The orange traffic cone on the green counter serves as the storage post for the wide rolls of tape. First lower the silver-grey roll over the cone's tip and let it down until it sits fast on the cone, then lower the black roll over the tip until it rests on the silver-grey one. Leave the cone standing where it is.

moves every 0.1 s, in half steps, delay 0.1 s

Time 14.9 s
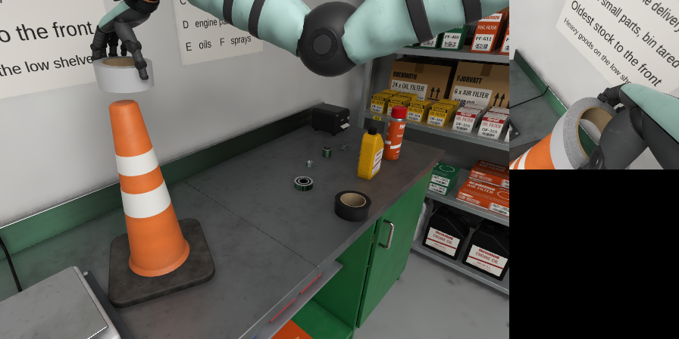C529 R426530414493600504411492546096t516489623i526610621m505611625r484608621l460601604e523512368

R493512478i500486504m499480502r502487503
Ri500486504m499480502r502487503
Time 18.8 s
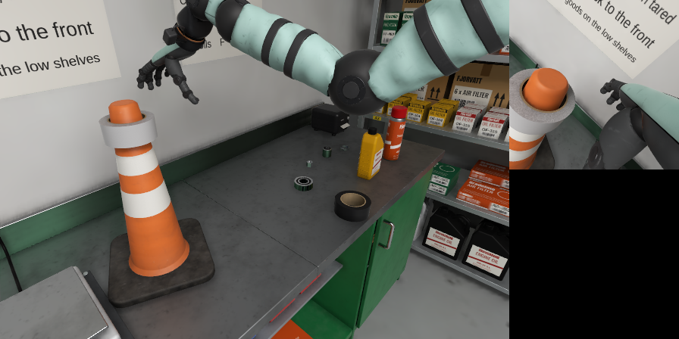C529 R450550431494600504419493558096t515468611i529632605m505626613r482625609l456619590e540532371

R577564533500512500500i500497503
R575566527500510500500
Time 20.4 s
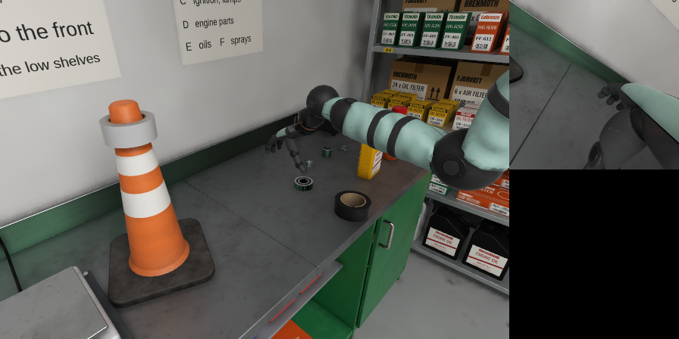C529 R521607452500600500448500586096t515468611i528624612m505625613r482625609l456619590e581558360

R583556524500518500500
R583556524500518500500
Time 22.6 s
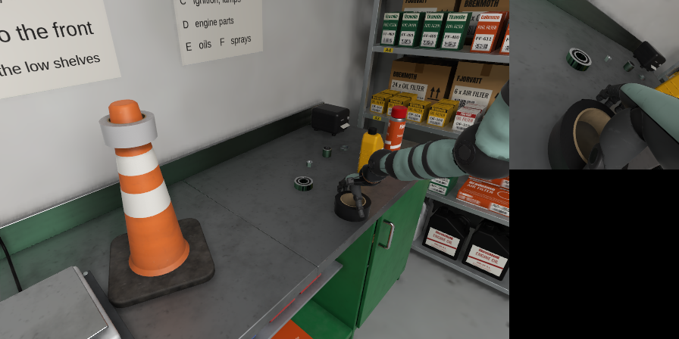C529 R573652463500600500484500599096t515474617i527618617m505617619r483619614l458613595e592556368

Rt500498499i499495503m500495503r501495504l501495503
Rt500496497i499494503m500494503r500495503l501495503
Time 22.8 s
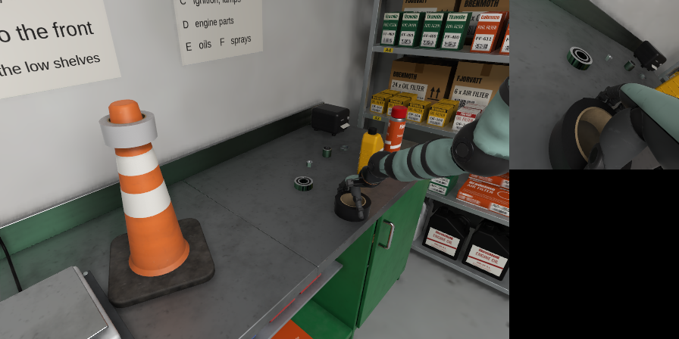C529 R573652463500600500484500599096t515475617i527614619m505614621r483616617l459609598e592556368

Ri499495503m500494503r501494503l501496503
Ri500498502m500495503r501494503l501496503
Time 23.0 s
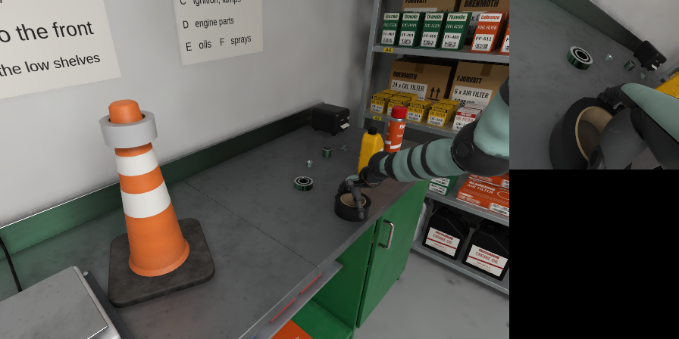C529 R573652464500600501484499599096t515475617i527612621m505610623r483612619l459607600e592556368

Rt499496498i500501500m500499500r501495503l501496503
Rt499507503i500498500m500499499r500496502l501497502
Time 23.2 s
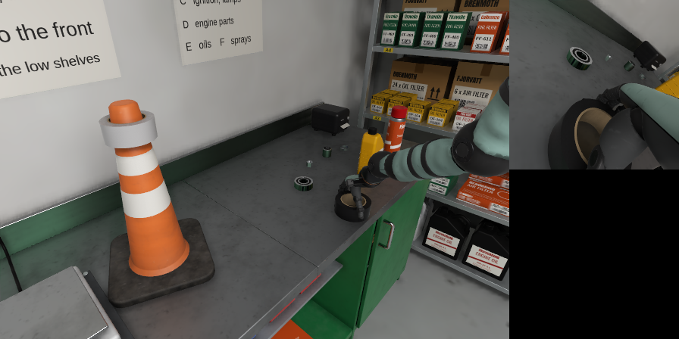C529 R573652464500600501484499599096t515475617i527612621m505609624r484608621l460604602e592556368

Rt499517506i500492502m500496500
R500502500t500528508i499486504m500493501l500499501
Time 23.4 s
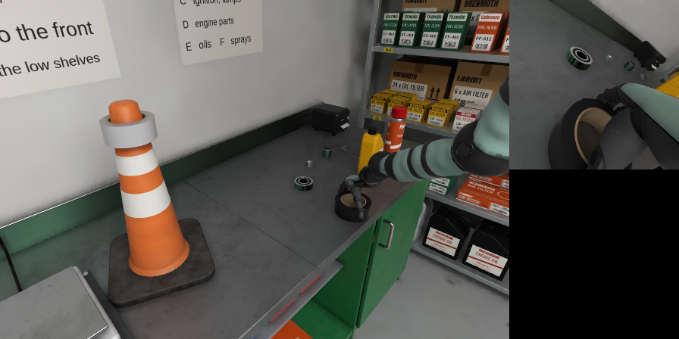C529 R573652464500600501484500599096t515480619i526609621m505609623r484606622l460603603e592556368

Rt500527507i499486504m500491502
Rt501526505i499483505m500487503r500499500l500499501
Rt501526504i499483505m500486503r500497500l501497501
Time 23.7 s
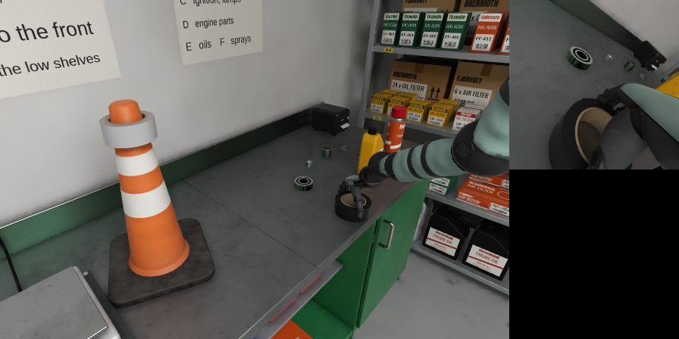C529 R573652464500600501484500599096t514484620i526608622m505609624r484606622l460602603e592556368

Ri499482505
Rt501523503i499479506m500483502r500495501
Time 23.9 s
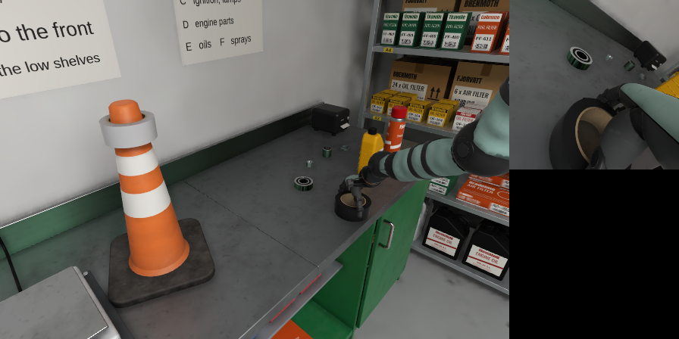C529 R573652464500600500484500599096t514487622i527611621m505610624r484605621l461600604e592556368

hold
hold
R497490499
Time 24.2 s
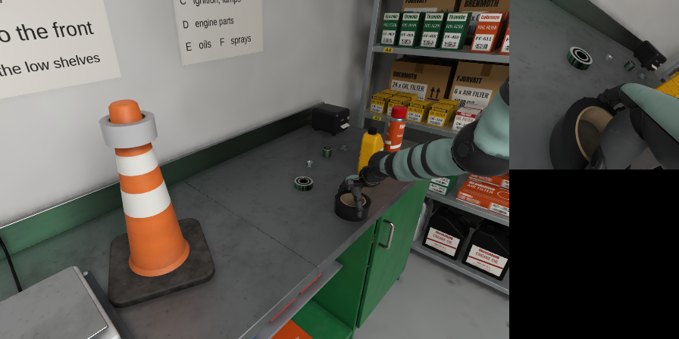C529 R573652464500600500483500599096t515487622i527612621m505611624r484605621l461599604e592556368

R492474498t500521502i498476506r500494501
R477454501501496502500
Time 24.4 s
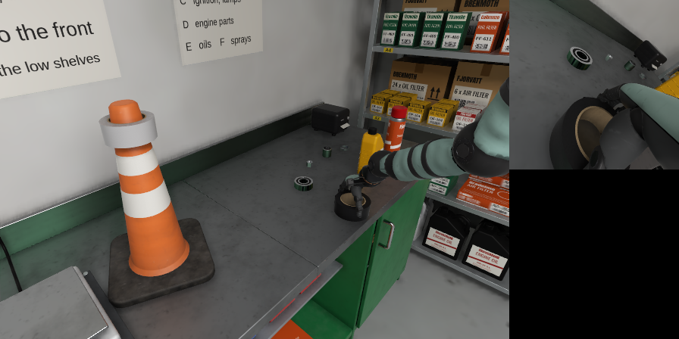C529 R572650463500600500484500599096t516488622i527613621m505611624r484605621l461599604e592557366

R461438502500492500500t498521502i498478506
R444428499500488500500
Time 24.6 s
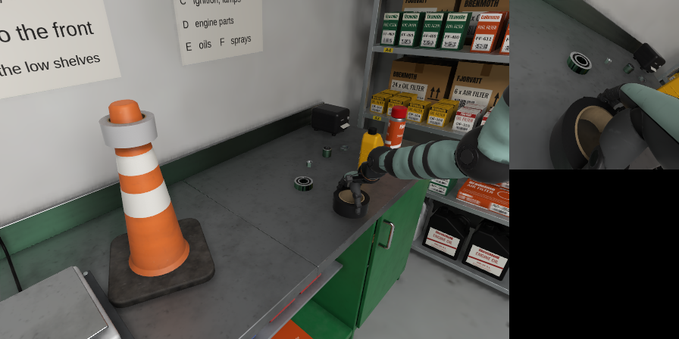C529 R569645463500600500481500598096t517488623i527613620m505612624r484606621l461599604e592558363

R430424496500484500500t497520502i498477507r501493502
R423428493500484500500i498475507
